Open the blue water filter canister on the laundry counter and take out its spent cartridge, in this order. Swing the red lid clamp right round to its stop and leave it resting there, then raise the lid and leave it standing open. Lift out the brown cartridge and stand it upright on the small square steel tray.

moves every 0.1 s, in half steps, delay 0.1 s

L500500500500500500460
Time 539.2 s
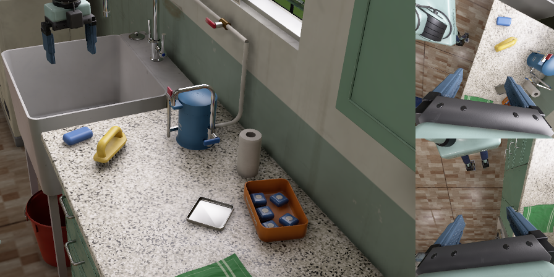C533 R384661471500600500581500558094e323642491 L426658578500600500581500558094e361633562

L508504510500488500460
L521510523502468498460
L537520543502442496467
L554526558502420492500
L562532570500404490500
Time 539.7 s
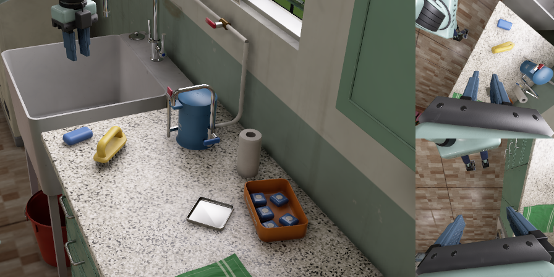C533 R384661471500600500581500558094e323642491 L430660583502600501565498576028e364633561

L568536578500396490500
L570538580498392490500
L570540580498390488500
L570542578496390488500
L570544578496390486500
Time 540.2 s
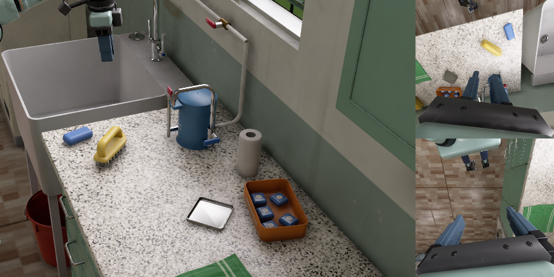C533 R384661471500600500581500558094e323642491 L446669601508600504487497599028e378635563

L570546578494392486500
L568546578492390484500
L568550576490390484500
L568552572488392484500
L566558570488392484500
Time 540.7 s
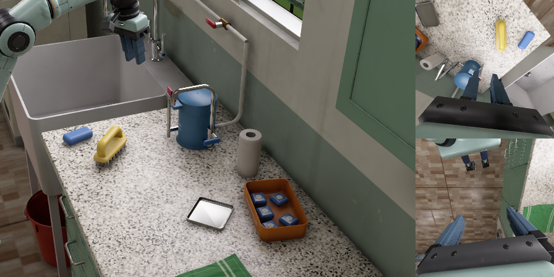C533 R384661471500600500581500558094e323642491 L462680618514599507416508554028e394641571

L564562568485392482500
L564570564485394482500
L562578560485400482500
L551578546488422486500e535536531
L537570531492450490500
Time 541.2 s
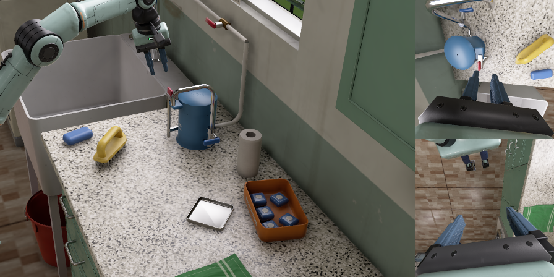C533 R384661471500600500581500558094e323642491 L478697634520597510408522469028e408653582

L523562517496476494500
L516560510
L512554506
L510544506
L506528504
